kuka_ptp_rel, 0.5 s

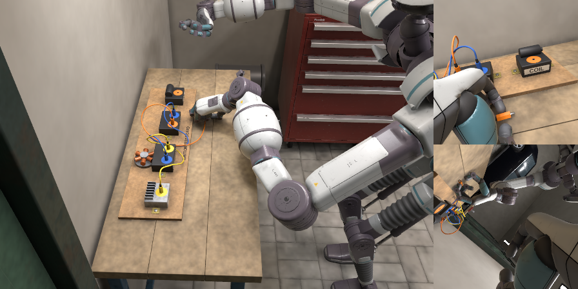R joints 99 63 -81 63 9 87 -21, 811 -425 234, 68 69 25, -72 70 0, 11, tips 24 36 133, 26 81 135, 8 54 93. L joints 84 20 -72 107 22 -79 91, 718 -157 0, 8 -36 -93, -99 -12 -3, 10, tips 24 -36 133, 26 -80 135, 9 -54 92. Torso joints 419. Base. Camera 657 1020 972, 1 -73 -68, -100 -3 1

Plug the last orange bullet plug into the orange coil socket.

R: GRIP(11.7)
L: PTP_REL {A1 0.17, A2 0.10, A3 0.04, A4 -0.46, A5 0.52, A6 0.58, A7 -0.78}
L: GRIP(11.1)
